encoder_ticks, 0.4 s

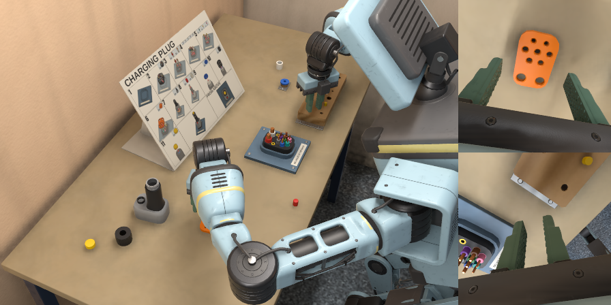R joints 126 40 -92 119 -83 90 -65, 429 -149 96, 0 -1 -100, -59 -81 1, 22. L joints 106 57 -76 105 -96 95 -27, 502 307 45, 0 -1 -100, 96 27 0, 76. Torso joints 385. Base. Camera 42 989 1091, 36 -60 -71, -86 -52 0
3485,2502,1002,3399,1099,3075,1306,22,3254,2691,1185,3243,961,3128,1742,76,385,0,0,2048

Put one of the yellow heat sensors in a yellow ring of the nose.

3472,2656,991,3450,1077,3082,1522,22,3254,2691,1185,3243,961,3128,1741,76,385,0,0,2048
